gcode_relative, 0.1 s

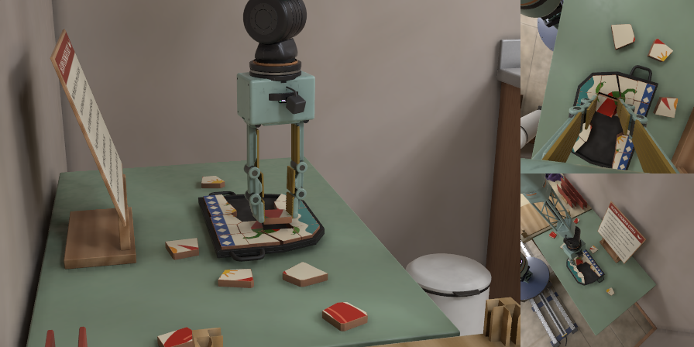R 591 117 64, 0 0 -100, 53 85 0, 51. Base. Camera -219 1145 539, 61 -74 -30, -77 -63 -1

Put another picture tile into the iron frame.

G91 G1 X0.0 Y0.0 Z0.0 A0.0 B0.0 C0.0 S47.1
